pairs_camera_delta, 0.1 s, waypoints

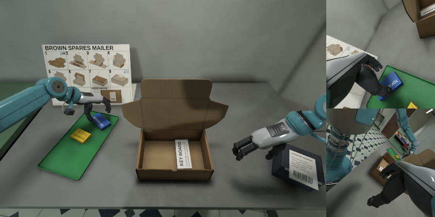R 275 144 477, 0 71 71, -100 -2 1, 76, tips 15 1 125, 21 93 125, 4 93 126. L -277 26 693, 0 71 70, -69 51 -52, 64, tips 15 -7 124, 21 -86 125, 4 -86 125. Base. Head 0 45. Camera 1380, 0 -71 -70

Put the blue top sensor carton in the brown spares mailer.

R: position x=+0 y=+0 z=+0 rotation rx=+0.0 ry=+0.3 rz=+0.7 grip=+1 thumb thumb_x=+0 thumb_y=+0 thumb_z=+0 index index_x=+0 index_y=+0 index_z=+0 middle middle_x=+0 middle_y=+1 middle_z=+0 | L: position x=+1 y=+25 z=+23 rotation rx=+0.0 ry=+0.5 rz=+0.8 grip=-1 thumb thumb_x=+0 thumb_y=+0 thumb_z=+0 index index_x=+0 index_y=+0 index_z=+0 middle middle_x=+0 middle_y=+0 middle_z=+0 | base forward=+0 left=+0 turn_left=+0.0 | head pan=+0.1 tilt=+0.0
